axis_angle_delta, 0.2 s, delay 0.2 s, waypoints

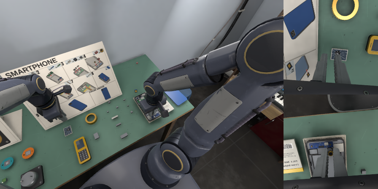R 275 -231 50, 0 0 -100, 0 100 0, 9. L 442 139 87, 0 -1 -100, -100 0 0, 12. Base. Camera 35 -37 638, 50 -29 -82, -50 -87 0

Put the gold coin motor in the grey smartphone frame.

right position: 0.0 0.0 -0.2; rotation: 0.92 -0.34 -0.19 0.1; gripper: 0.6
left position: -0.1 -0.1 0.1; rotation: 0.92 0.38 -0.06 0.8
base: 0.0 -0.1 0.0
